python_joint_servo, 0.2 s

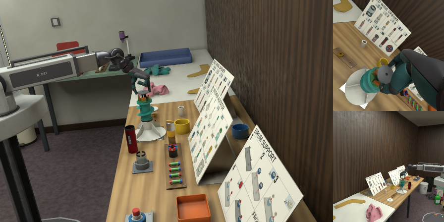R joints -45 91 70 -10 -56 18, 522 462 1006, -1 0 -100, 86 50 -1, 29, tips 14 12 122, 16 79 123, 7 32 70, -8 28 65, -17 31 57. Torso joints 696. Base. Camera 1253 -1065 1555, -35 86 -37, 94 33 -10
arm.servo_j([-0.790, 1.593, 0.070, -0.178, -0.981, 0.318])
arm.gripper.move(0.029)
arm.move_thumb(0.014, 0.012, 0.122)
arm.move_index(0.016, 0.079, 0.123)
arm.move_middle(0.007, 0.032, 0.070)
arm.move_ring(-0.008, 0.028, 0.065)
arm.move_little(-0.017, 0.031, 0.057)
torso.move(0.696)
base.move(0.000, 0.000, 0.000)

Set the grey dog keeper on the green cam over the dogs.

arm.servo_j([-0.791, 1.585, 0.070, -0.179, -0.973, 0.320])
arm.gripper.move(0.014)
arm.move_thumb(0.015, 0.021, 0.120)
arm.move_index(0.016, 0.067, 0.122)
arm.move_middle(0.007, 0.032, 0.071)
arm.move_ring(-0.009, 0.028, 0.063)
arm.move_little(-0.016, 0.031, 0.058)
